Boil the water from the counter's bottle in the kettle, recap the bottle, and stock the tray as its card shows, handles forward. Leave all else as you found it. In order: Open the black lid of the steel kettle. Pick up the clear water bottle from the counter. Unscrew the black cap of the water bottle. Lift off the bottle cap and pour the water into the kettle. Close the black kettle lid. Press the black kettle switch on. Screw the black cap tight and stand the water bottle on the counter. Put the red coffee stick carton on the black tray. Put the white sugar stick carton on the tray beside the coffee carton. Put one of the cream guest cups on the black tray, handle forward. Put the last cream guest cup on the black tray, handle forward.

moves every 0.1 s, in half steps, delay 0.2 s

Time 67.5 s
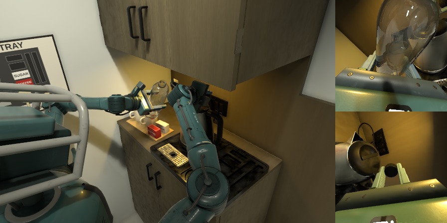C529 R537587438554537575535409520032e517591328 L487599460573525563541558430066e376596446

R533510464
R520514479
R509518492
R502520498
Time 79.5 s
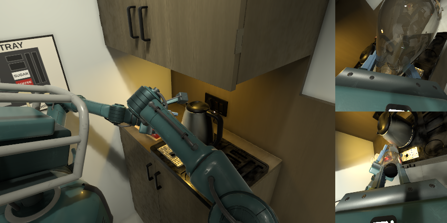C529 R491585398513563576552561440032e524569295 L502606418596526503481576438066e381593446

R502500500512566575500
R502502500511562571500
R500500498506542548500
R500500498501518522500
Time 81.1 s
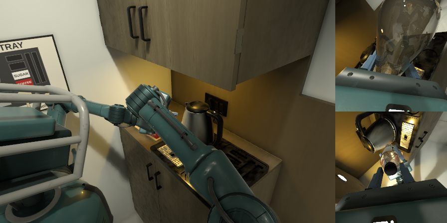C529 R491583394513564576454572447046e523567293 L502606418597525503482577438065e380593446

R515476446501478477500 L490484566484482501500
R525486446501470467500 L486478585480478500500
R529492447502466461500 L483476594478476501500
R531494446501464457500 L484476596477474499500e480506494
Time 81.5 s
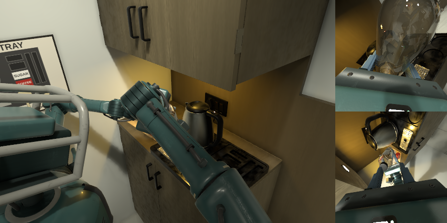C529 R492576382512562578470577444046e524566282 L500603428596526509487570430065e377595446

R531494446501464457500 L486480595479474498500
R531494446503466456500 L488484595479472496500
R531496446503466456500 L490492596479472496500
R531496446502466454500e503536438 L492500598478474494500
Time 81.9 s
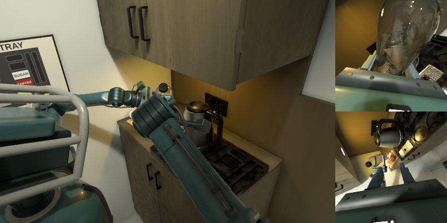C529 R499574370511557582511581442046e529574269 L497598449593528522502558418065e373597445

R532496448502468454500 L498508597478474494500
R530500449502470454500 L502514596480474494500
R533508452502470453500 L504520595480472494500
R534514456504470452500 L504524595480472492500e524488505
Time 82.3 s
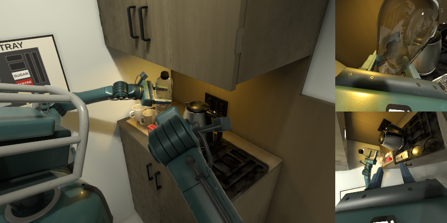C529 R506573358510551586551571452046e530583255 L496599470589530536521542412065e374598445

R534522460504470452500 L506524595481474490500e526486505
R533530462504470452500 L504522595481474490500
R533534464504472452500 L504526595481472490500
R536538466504474450500 L506524595483472487500
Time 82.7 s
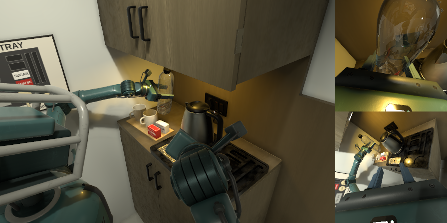C529 R514577349508545589582548468046e529594243 L497604491582531548541527413065e379596447

R536538468504474450500 L506524595485472487500
R536538468506474450500 L506524593485474487500
R536540466506476450500 L504526585485476487500e550498506
R536538466506478450500 L503528571487480488500e546500504
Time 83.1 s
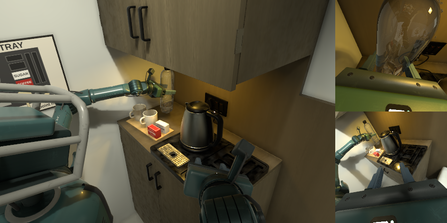C529 R521585341507539592598515487046e523605230 L497609512574531560560511421065e388595449

R536538466505478448500 L503532544492486491500
R532536469506480452500 L503538522
R521522481503488469500 L500532508
L498524500
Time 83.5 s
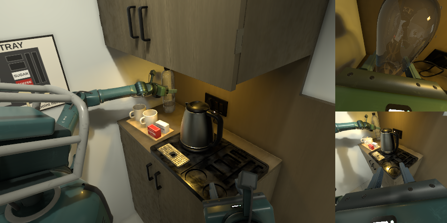C529 R529594334506533594597477502046e512610218 L498616525568531566570500428065e397596450

L500518498
L500514500
L500506500
L500502500500498500534
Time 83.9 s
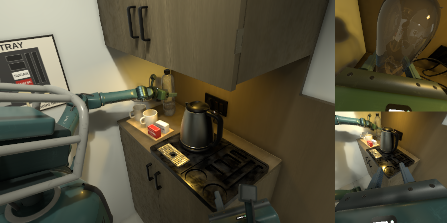C529 R531596332505532595595468505046e508610215 L498621526568531566570500428065e397599450

hold
L502500500500500500500
L500500500
hold
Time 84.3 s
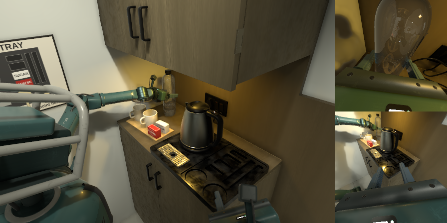C529 R531596332506532595595468505046e509610216 L498622526568531567570500429083e397599450

hold
hold
hold
L472500473
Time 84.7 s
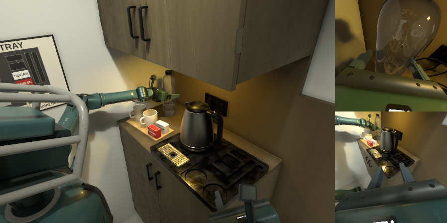C529 R531596332506532595595468505046e509610216 L498622526568531567570500429099e397599450

L443500445
L432496431498500502500
L437492426495500505487
L442486418490500510500
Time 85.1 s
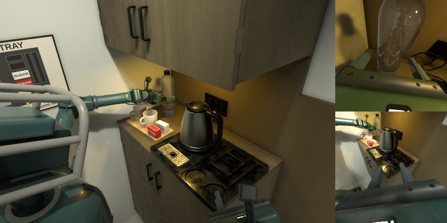C529 R531596332505532595595468505046e509610216 L490622518568531567570500429099e388602450

L443482408486502513482
L448484399483502516500
L453492396481502518500
L460504392482502520500
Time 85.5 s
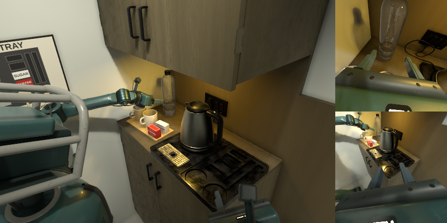C529 R531596332505532595595468505046e509610216 L478619500565541564570500428077e372606446

L466518391484500520500
L474532397483500518500
L480546408481500518500
L486552427483500518500
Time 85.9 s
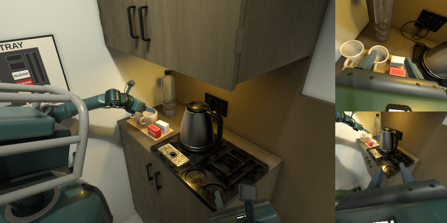C529 R531596332505532595595468505046e509610216 L470621477559557558570501428077e366609443

L492552442485502516500
L494540462490502510500
L497524478493500506500
L500510490497500503500
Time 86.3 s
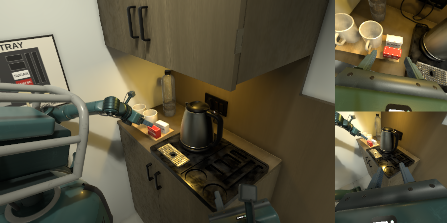C529 R531596332505532595595468505046e509610216 L467631462552569550569500428077e366608444

L499504496
L500502498
hold
hold
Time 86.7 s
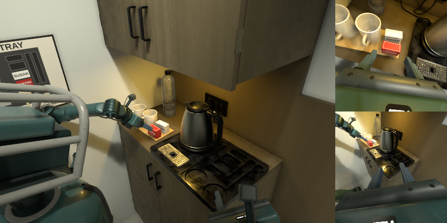C529 R531596332505532595595468505046e509610216 L467633460551571549569500428077e366608444

hold
hold
hold
hold
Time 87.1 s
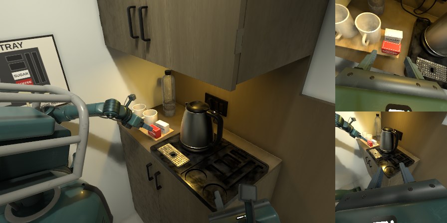C529 R531596332506532595595468505046e509610216 L467633460551571549569500428077e366608444

hold
hold
hold
hold
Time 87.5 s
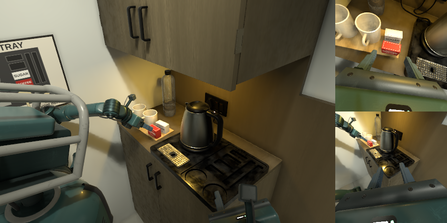C529 R531596332506532595595468505046e509610216 L467633460551571549569500428077e366608444

hold
hold
hold
hold
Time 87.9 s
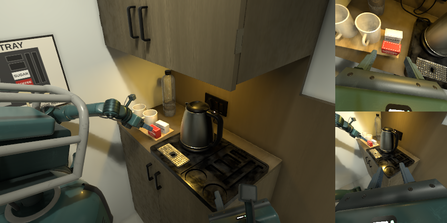C529 R531596332506532595595468505046e509610216 L467633460551571549569500428077e366608444

hold
hold
hold
hold
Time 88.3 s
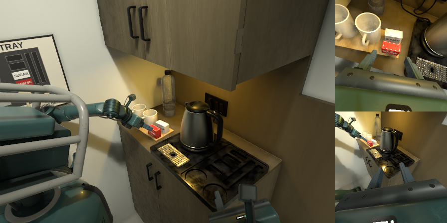C529 R531596332506532595595468505046e509610216 L467633460551571549569500428077e366608444

hold
hold
hold
hold
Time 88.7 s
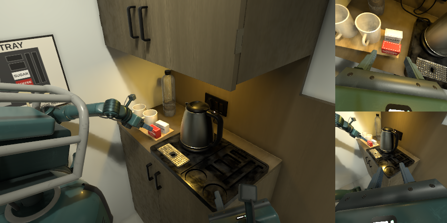C529 R531596332506532595595468505046e509610216 L467633460551571549569500428077e366608444

hold
hold
hold
hold
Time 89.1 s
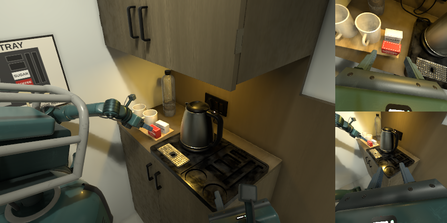C529 R531596332506532595595468505046e509610216 L467633460551571549569500428077e366608444

L513520514500502500500
L526540525
L531548530500502500500
L528544527500502500500
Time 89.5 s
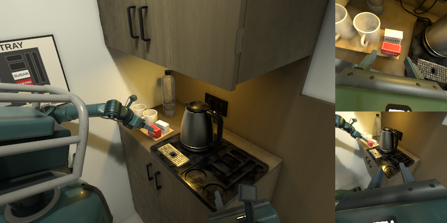C529 R531596332506532595595468505046e509610216 L468635461551571548569500427077e367608444

L523536524
L520528518
L515518513
L510512508
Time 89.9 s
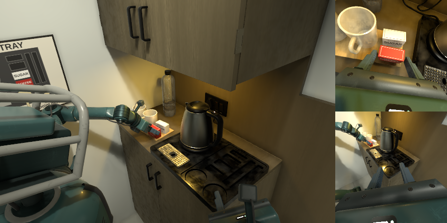C529 R531596332506532595595468505046e509610216 L474644467551571548568500427077e371608446

hold
hold
L500500500500500500497
L500500500500500500496
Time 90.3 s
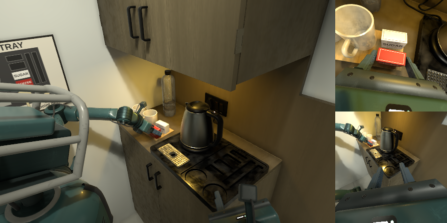C529 R531596332506532595595468505046e509610216 L476647469552571548568500426077e374607447

hold
L500500500500500500497
hold
L500500500500500500497
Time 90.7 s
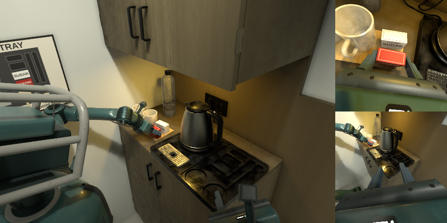C529 R531596332506532595595468505046e509610216 L476647469552571548568500426070e374607447

hold
L500500500500500500497
hold
hold
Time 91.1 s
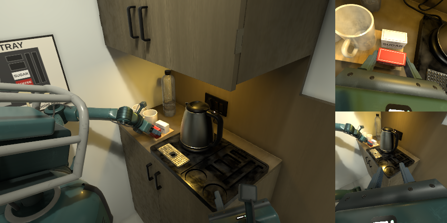C529 R531596332506532595595468505046e509610216 L476647469552571548568500426067e374607447

hold
hold
L500476498
L503454493
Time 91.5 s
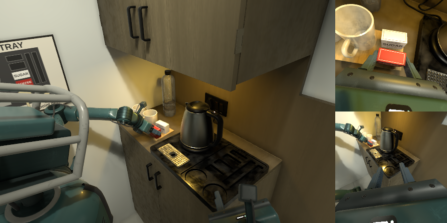C529 R531596332506532595595468505046e509610216 L476647469552571548568500426067e374607447

R500500498 L512446471500502500500
L519452447
L530458422500502500500e543466509
L539464408500502500500e559456510
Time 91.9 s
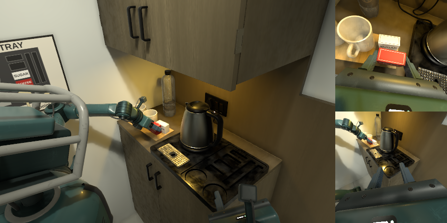C529 R531596332506532595595468505046e508610215 L478638465552571547567500426067e375606447

L547472404500502500500e575450506
L555480404500504500500
L564488407
L568496408500502500500
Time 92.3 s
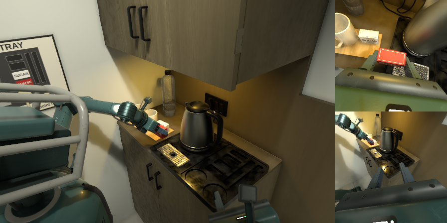C529 R531596332506532595595468505046e508610215 L487631445553571546566500425067e387597449

L573500411500504500500e612460480
L573502413e612464470
L573504419500504500500e605474463
L574508425e598486461
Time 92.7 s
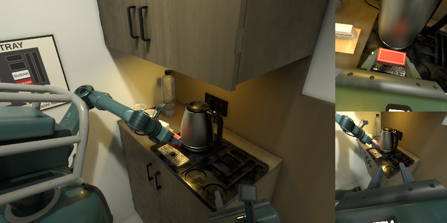C529 R531596332506532595595468505046e508610215 L502630425554571545564500423067e411588447

L572512435500504498500e589494458
L572516446e579498458
L572520454500504498500
L571524460500504500500
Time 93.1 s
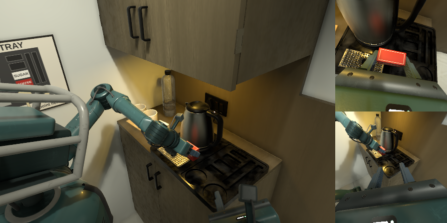C529 R531596332506532595595468505046e508610215 L518632410554571544563500422067e433584438

L563522468500504500500
L554518474
L537512484
L523508491
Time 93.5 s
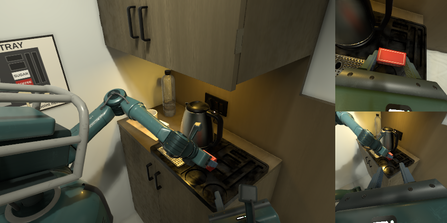C529 R531596332506532595595468505046e508610215 L533637402555572543561500421067e447586430

L509504496
L504502499500502498500
hold
hold
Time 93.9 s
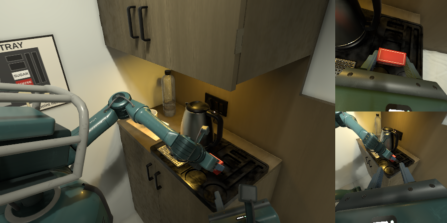C529 R531596332506532595595468505046e508610215 L537639400555572543561500421067e452588426

hold
L508508507500502500500
L513516512500504500500
L510520510500504500500
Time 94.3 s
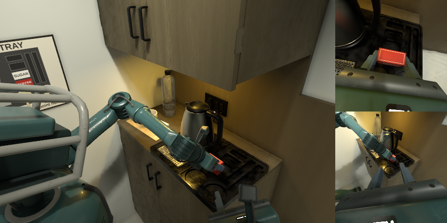C529 R531596332506532595595468505046e508610215 L538639400556571542560500420067e452588426

L503518503
L500516502
L500514500
L500512500
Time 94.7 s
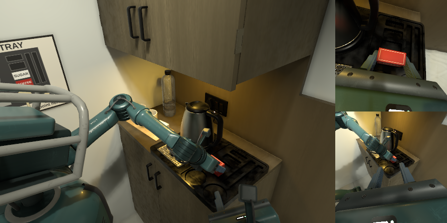C529 R531596332506532595595468505046e508610215 L539643402557571541558500419067e452591427

L500512498
L500512500
L500510500
L500506500
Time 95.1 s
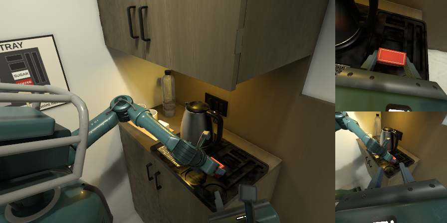C529 R531596332506532595595468505046e508610215 L539646402557571541558500419067e452592427

L500502500500500500519
hold
hold
hold
